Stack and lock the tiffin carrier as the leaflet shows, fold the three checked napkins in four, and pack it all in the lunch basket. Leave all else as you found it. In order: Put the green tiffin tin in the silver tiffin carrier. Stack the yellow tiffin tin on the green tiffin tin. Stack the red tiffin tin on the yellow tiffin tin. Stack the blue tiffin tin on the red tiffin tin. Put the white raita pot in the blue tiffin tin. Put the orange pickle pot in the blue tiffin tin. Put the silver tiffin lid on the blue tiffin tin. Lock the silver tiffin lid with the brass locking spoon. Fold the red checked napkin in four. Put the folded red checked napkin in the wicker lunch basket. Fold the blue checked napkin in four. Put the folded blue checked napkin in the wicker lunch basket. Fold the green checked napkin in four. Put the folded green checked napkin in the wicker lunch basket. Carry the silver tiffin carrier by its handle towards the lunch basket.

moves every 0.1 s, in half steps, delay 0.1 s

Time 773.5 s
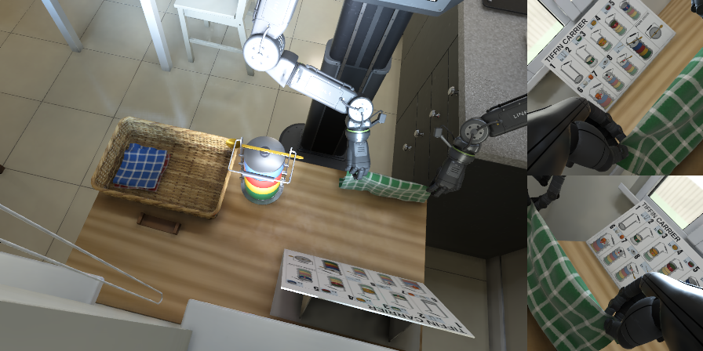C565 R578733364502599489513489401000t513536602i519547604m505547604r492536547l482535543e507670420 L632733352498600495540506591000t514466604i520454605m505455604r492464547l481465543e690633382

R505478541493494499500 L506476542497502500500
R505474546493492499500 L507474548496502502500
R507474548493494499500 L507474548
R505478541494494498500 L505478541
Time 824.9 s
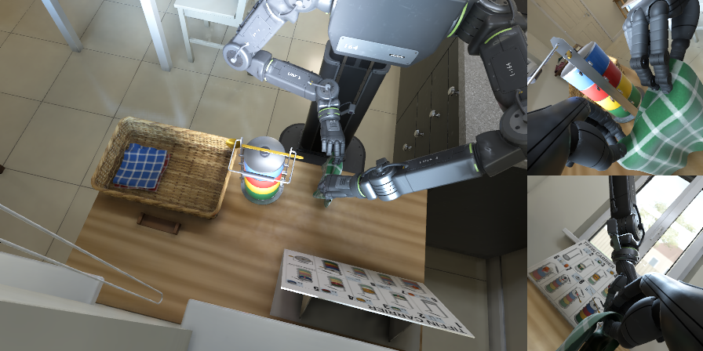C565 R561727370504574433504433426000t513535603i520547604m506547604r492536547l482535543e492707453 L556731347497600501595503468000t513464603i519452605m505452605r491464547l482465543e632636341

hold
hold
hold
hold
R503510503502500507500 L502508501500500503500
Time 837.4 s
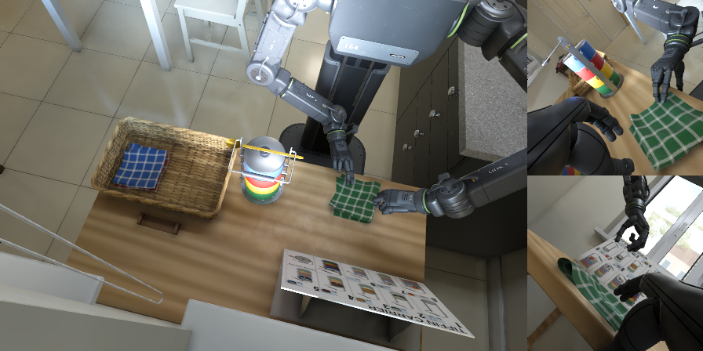C565 R578766376509574433510433426081t512491604i520588604m506588605r492534555l482533550e509714446 L595731337497600501595503468029t513482605i520440606m506440605r492466555l482467550e673647353

R510506495513500500500
R510508495513500500500
R507508495509500502500
R503506497
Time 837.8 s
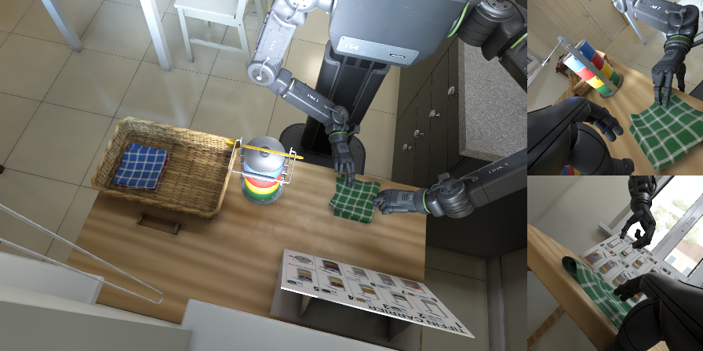C565 R580767375508578438510438422081t512490603i520588604m506589605r492534555l482533550e510715446 L595731337497600501595503468029t513482605i520440606m506440605r492466555l482467550e673647353

R500506500
R499508502
R500510503
R499510502
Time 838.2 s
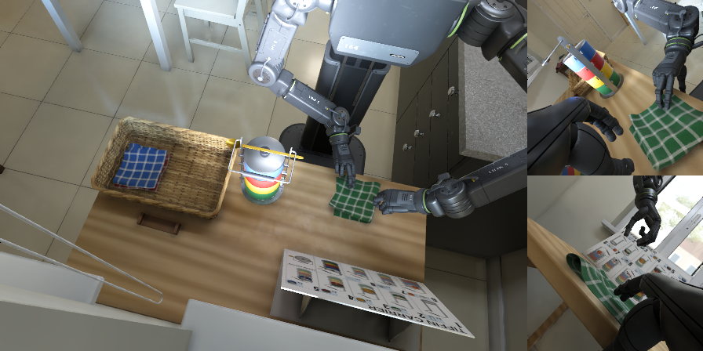C565 R580768375508580440511439421081t512490603i520588604m506589605r492534555l482533550e511715445 L595731337497600501595503468029t513482605i520440606m506440605r492466555l482467550e673647353

R499510502
R499510502
R500510503
hold
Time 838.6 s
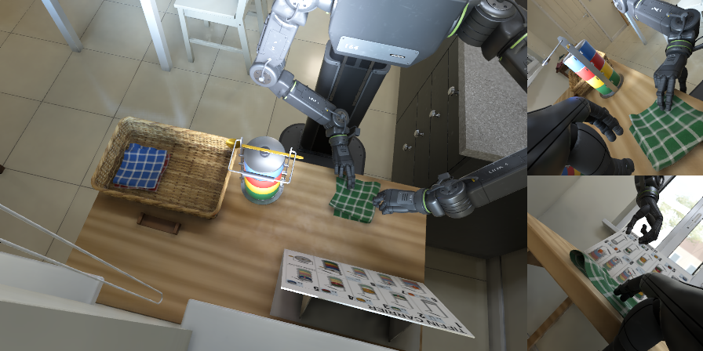C565 R580770375508580440511439421081t512490603i520588604m506589605r492534555l482533550e511715445 L595731337497600501595503468029t513482605i520440606m506440605r492466555l482467550e673647353

R499504502
Rt500503501i500498501m500497500
R500500503
R500498506t500505501i500495501
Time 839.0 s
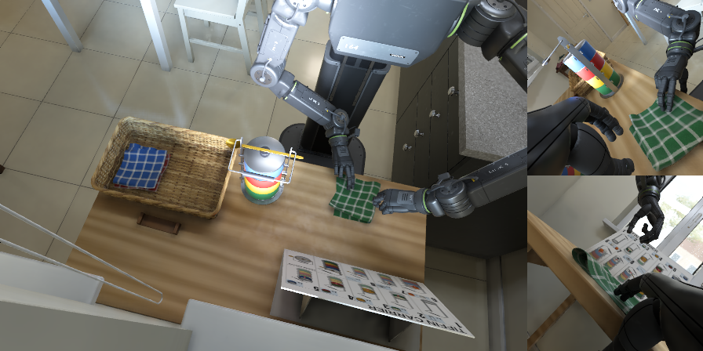C565 R580771375508580440511439421081t513490604i520588605m506589605r492534555l482533550e512715445 L595731337497600501595503468029t513482605i520440606m506440605r492466555l482467550e673647353

R502496507t500502500i500498500m500499500
R504494508t500506501i499496501m500496500r500500499l501500499
R504494508t500511502i499493502m499493501r500500497l501500498
R504494508t500502500i500497500m500498500r499500500l501500500
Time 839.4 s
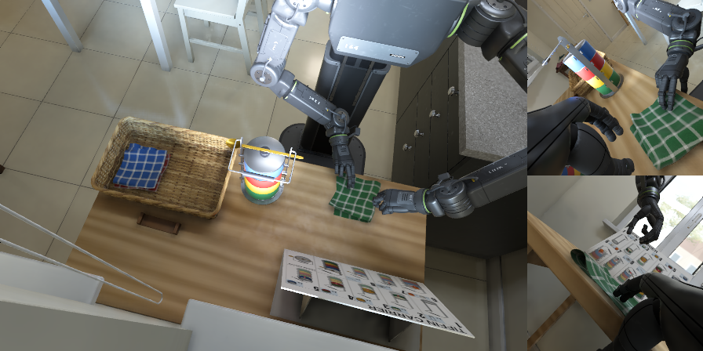C565 R581771375508580440511439421078t513495605i520585605m506586605r492534555l482533550e512715445 L595731337497600501595503468029t513482605i520440606m506440605r492466555l482467550e673647353

R502496507t500501499i500497499m500495500r500500501l500500501
R502496507498500499500i500495500
R502496507496500499500t500502499i500495500m500495500
R504496508t500504500i500495500m500495500
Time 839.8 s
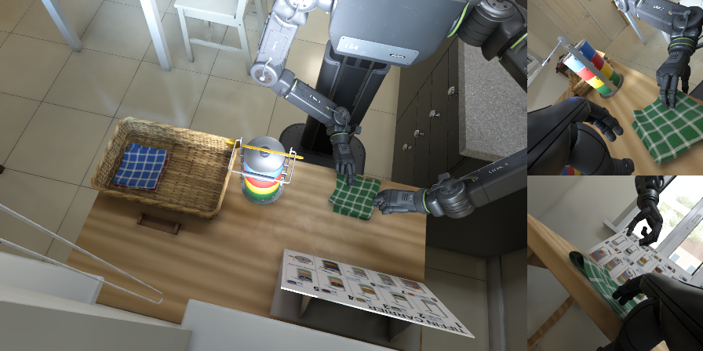C565 R581770376508579440510439421068t513500605i520580605m505581605r492534555l482533550e512715446 L595731337497600501595503468029t513482605i520440606m506440605r492466555l482467550e673647353

R504496508496500499500t500505500i500496500m500495500
R504496508496500499500t500506500i500496500m500495500
R502496507496500499500t500505500i500495500m500495500
R502496507496500499500t500505500m500495500
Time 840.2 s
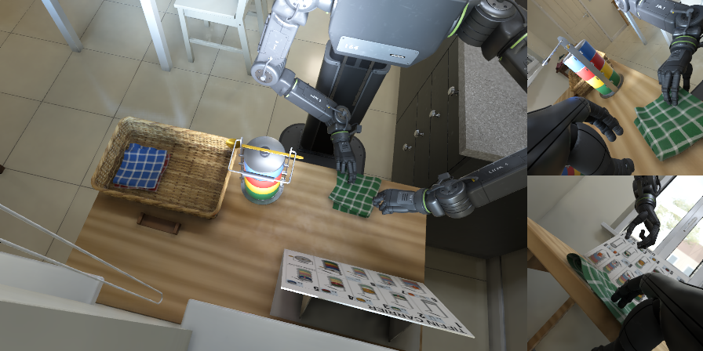C565 R582769378508578438510437423057t513505604i520575605m505575605r492534555l482533550e512715446 L595731337497600501595503468029t513482605i520440606m506440605r492466555l482467550e673647353

R504496508496500499500t500505500i500495500m500495500
R504496508496500499500t500504500i500495500m500495500
R504496508496500499500t500504500i500495500m500495500
R504496508496500499500t500504500i500495500m500495500
